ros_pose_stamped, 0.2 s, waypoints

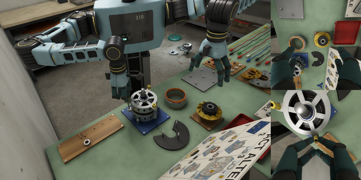R 379 -83 124, 0 0 -100, 95 -31 0, 6, tips 18 -11 130, 19 11 130, -19 5 128, -19 -5 128. L 423 241 221, 0 0 -100, 87 49 0, 110, tips 19 63 131, 19 -63 131, -19 -63 131, -19 63 132. Base. Camera 917 -51 611, -76 3 -65, 11 99 -9
right_pose: {position: {x: 0.3790, y: -0.0828, z: 0.1245}, orientation: {x: 0.811, y: 0.585, z: -0.003, w: 0.000}}
right_gripper: {position: 0.0061}
right_thumb: {thumb_x: 0.0181, thumb_y: -0.0108, thumb_z: 0.1296}
right_index: {index_x: 0.0186, index_y: 0.0114, index_z: 0.1304}
right_middle: {middle_x: -0.0186, middle_y: 0.0048, middle_z: 0.1279}
right_ring: {ring_x: -0.0186, ring_y: -0.0046, ring_z: 0.1277}
left_pose: {position: {x: 0.4229, y: 0.2407, z: 0.2206}, orientation: {x: 0.504, y: 0.864, z: 0.001, w: 0.000}}
left_gripper: {position: 0.1099}
left_thumb: {thumb_x: 0.0191, thumb_y: 0.0632, thumb_z: 0.1314}
left_index: {index_x: 0.0186, index_y: -0.0628, index_z: 0.1313}
left_middle: {middle_x: -0.0186, middle_y: -0.0627, middle_z: 0.1314}
left_ring: {ring_x: -0.0186, ring_y: 0.0625, ring_z: 0.1316}
base: {forward: 0.0000, left: 0.0000, turn_left: 0.000}

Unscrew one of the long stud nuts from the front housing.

right_pose: {position: {x: 0.3911, y: -0.0831, z: 0.1261}, orientation: {x: 0.586, y: 0.810, z: 0.001, w: 0.000}}
right_gripper: {position: 0.0000}
right_thumb: {thumb_x: 0.0191, thumb_y: 0.0182, thumb_z: 0.1096}
right_index: {index_x: 0.0186, index_y: -0.0325, index_z: 0.0925}
right_middle: {middle_x: -0.0186, middle_y: -0.0312, middle_z: 0.0954}
right_ring: {ring_x: -0.0186, ring_y: 0.0304, ring_z: 0.0957}
left_pose: {position: {x: 0.4228, y: 0.2407, z: 0.2206}, orientation: {x: 0.504, y: 0.864, z: 0.001, w: 0.000}}
left_gripper: {position: 0.1098}
left_thumb: {thumb_x: 0.0190, thumb_y: 0.0638, thumb_z: 0.1313}
left_index: {index_x: 0.0186, index_y: -0.0636, index_z: 0.1313}
left_middle: {middle_x: -0.0186, middle_y: -0.0635, middle_z: 0.1314}
left_ring: {ring_x: -0.0186, ring_y: 0.0632, ring_z: 0.1317}
base: {forward: -0.0002, left: 0.0000, turn_left: 0.000}
